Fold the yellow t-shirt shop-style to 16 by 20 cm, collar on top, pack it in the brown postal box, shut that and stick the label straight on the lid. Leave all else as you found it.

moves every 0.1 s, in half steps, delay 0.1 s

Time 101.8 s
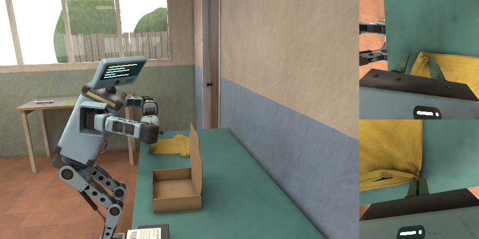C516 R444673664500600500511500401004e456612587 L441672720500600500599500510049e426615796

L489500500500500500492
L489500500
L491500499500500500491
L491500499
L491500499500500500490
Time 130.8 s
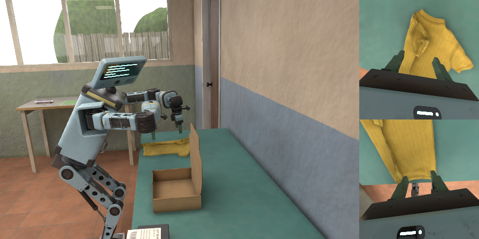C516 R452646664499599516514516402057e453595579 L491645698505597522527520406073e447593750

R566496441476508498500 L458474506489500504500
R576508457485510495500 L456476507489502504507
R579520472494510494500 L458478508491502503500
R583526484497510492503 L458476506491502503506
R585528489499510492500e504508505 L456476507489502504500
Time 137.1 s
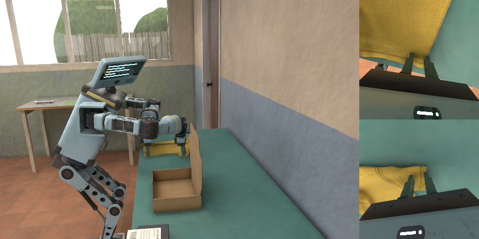C516 R499673652511599501490502401026e456606585 L441673658500600500521500402027e447610734

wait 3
R500504500 L500504500
R500504500500500500496 L500504500500500500495
R501504502 L501504502
R501506504500500500495 L501506502500500500495
R501506504 L499506504
R500506506500500500495 L499506504500500500495
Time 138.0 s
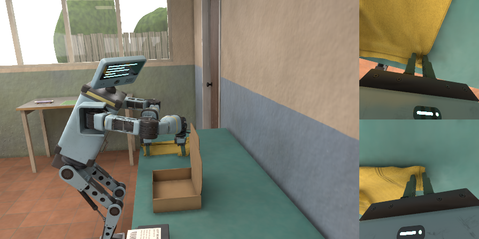C516 R499673653511599501490502401017e456606586 L441673658500600500521500402017e447610734

R500506506 L499506504
R502506506501500502496 L499506504500500500497
R502506506 L498506507
R500506506500500500495 L500506506500500500495
R500506506 L498506507
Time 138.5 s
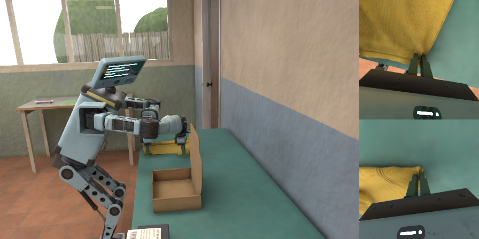C516 R499673654510599501490502401007e456606587 L441673659500600500521500402009e447610735

R501506508 L498506507
L500506506500500500500
hold
hold
hold
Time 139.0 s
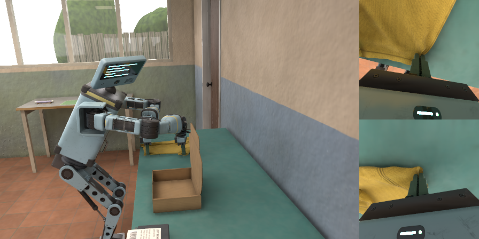C516 R500673655511599501490502401002e457606588 L441673660500600500521500402003e447610737

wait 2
Re497514497
Re494530496
Re496534499
Re494538500
Re491542499
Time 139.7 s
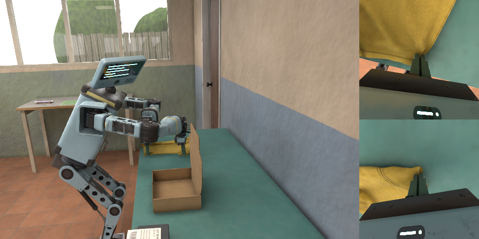C516 R500673655511599501490502401002e456611588 L441673660500600500521500402003e447610737

R500504500e494532502 L501506504500500500500
R500498500498498501500e499512504 L501504504498500501500
R501488504497496499500 L501500504496500499500
R501474508496494499500 L499496504493500498500
R498466511493494498500 L499492503490500497500
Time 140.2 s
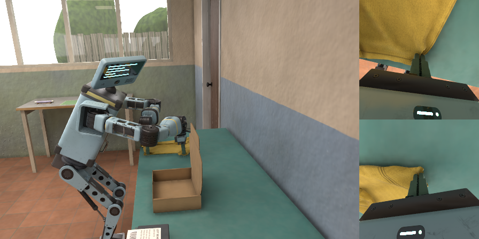C516 R500672655511599500492501400002e455616588 L441673660500600497521497402003e447610738

R496464518491492499500e512470523 L498488505489500498500
R495464523489492500500e514466529 L498488507488500496500
R495468527489492500500 L498490507486500496500
R492472530489492498500 L498490507484500497500
R492472532489494498500 L499490509484500497500
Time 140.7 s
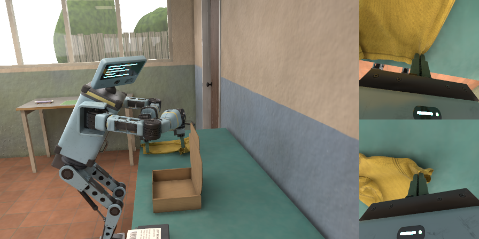C516 R498662661512599492499492400002e458609595 L440670662503599485521485403003e447611746

R493476534489494500500 L498492511484500497500
R494480536489494500500 L497494510484500497500
R492484539489494498500 L497494510486500496500
R492486539489494498500 L498494511486500496500
R490488539489492500500 L498496511484500497500
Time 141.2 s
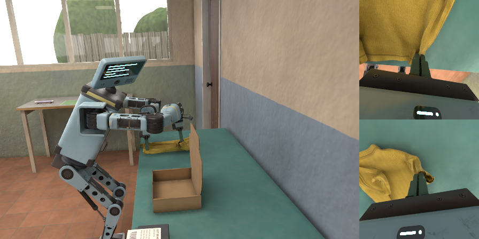C516 R496656671515597482504481402002e461605608 L440668665507596471520471407003e445613756

R490492539489492500500 L498496511484500497500
R491494541487494498500 L498498511484500497500
R491496541487494498500 L498498511482500498500
R491500541489494500500 L498498511482502496500
R491504541489494500500 L498500511483500495500
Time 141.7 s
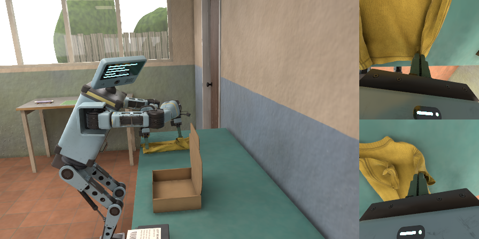C516 R494654684517594471511469406002e461603626 L439667668509589455518454413003e441618770

R490508539487494500500 L497500510484500497500
R492510539487494500500 L497502510484500497500
R492514539487492500500 L500502511483500495500
R492520537487492500500 L497504510482500498500
R492524532487492500500 L497506510482500498500
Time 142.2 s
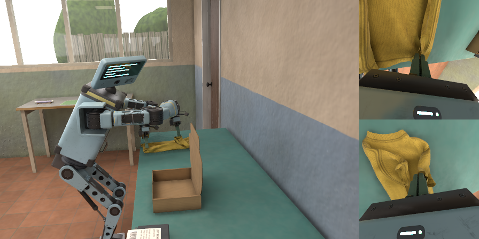C516 R492658694519590461517458411002e457604642 L438667671512580442517441421003e434623780

R493528530489492500500 L499508509484500497500
R494530525490492501500 L498510507486500496500
R496532518490494501500 L498510505488500496500
R498530511492494501500 L499508503490500497500
R499524504496494501500 L500506500493500498500
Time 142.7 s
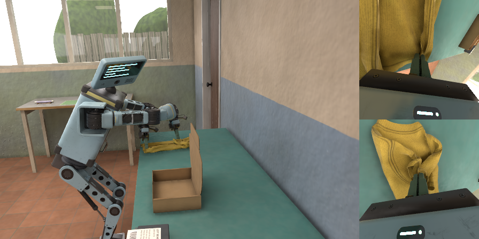C516 R490665700521586454522450416002e453607653 L438669673515573433515431429003e428628787

R500518500496496501500 L500506500496500499500
L500504500
R501500502500500500500
hold
R500500500
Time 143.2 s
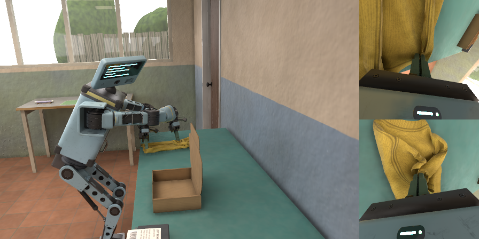C516 R490668700521586453525449418002e451609655 L438670673515571431515429431003e426630788

hold
hold
R497500503504500501500 L498498511
R494500506509500501520 L496498518500500500520
R494500506 L496498514
hold
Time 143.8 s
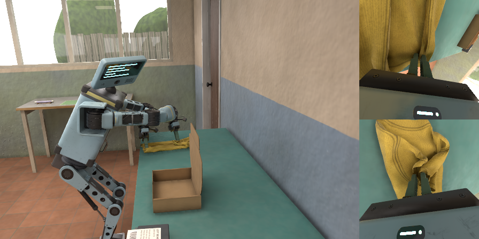C516 R489668701521588456525452416022e452610653 L437669675515570431514429431021e425629791

hold
R502500499502500499500
R501496502504500501500 L499502504e501492502
R499490504507500502500 L498498507
R498482507511500502500 L498492513
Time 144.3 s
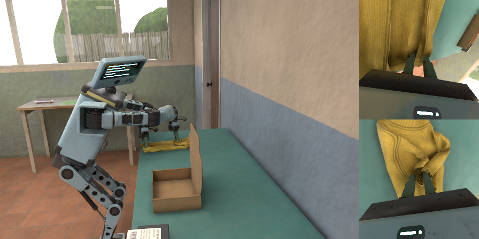C516 R489667702521589458525454415022e453609653 L437669676515571431515429431022e425628791

R498476507514500504500 L496484518
R500470506515500505500 L495476523
R500466506515498507505 L494474525500500500503
R503470501515498505500 L498476520505500502500
R505476496512500504510 L501478510510502505508
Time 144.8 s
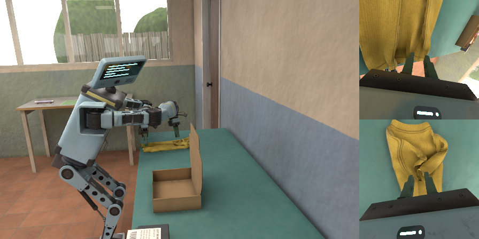C516 R489659704517595472528468409027e456606646 L436663682515572432515430430026e422622797

R511474490514500504500 L503476509517502507500
R514466485517498505515 L505470513524500507510
R515458478519496506500 L506464517529500509500
R521458469521496505513 L507458521529502511511e533428474
R525464457517494505500 L512456523531502510500
